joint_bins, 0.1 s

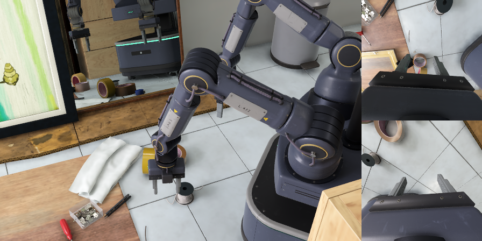R joints -9 65 -25 100 10 16 -11, 450 -219 250, 0 0 -100, 0 -100 0, 82. L joints 3 63 -13 95 -24 21 -46, 471 244 250, 0 0 -100, -87 -50 0, 60. Torso joints 74. Camera 6 1183 1465, 31 -69 -66, -91 -41 1

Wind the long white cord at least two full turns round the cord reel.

done
